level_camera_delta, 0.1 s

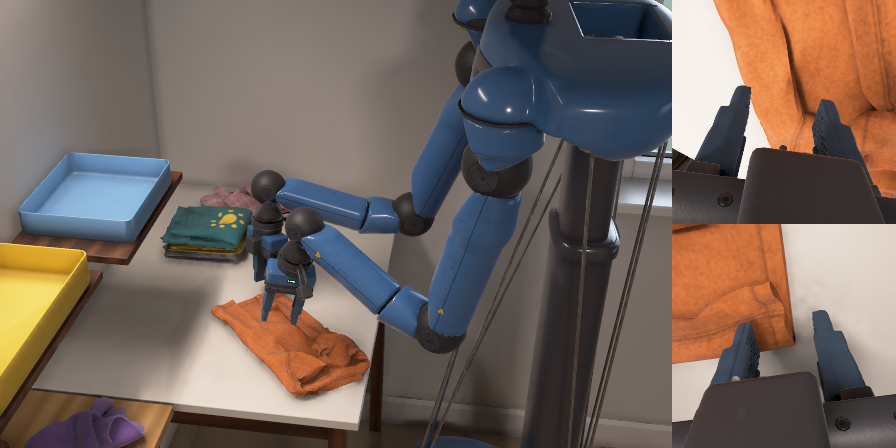R -150 1190 1751, -4 99 -12, -59 7 80, 43. L -110 1144 1560, -24 97 5, 97 23 11, 50. Base. Camera 1232, 0 51 86, 100 0 0

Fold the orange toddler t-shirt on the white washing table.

R500501499 L477499516493517499500
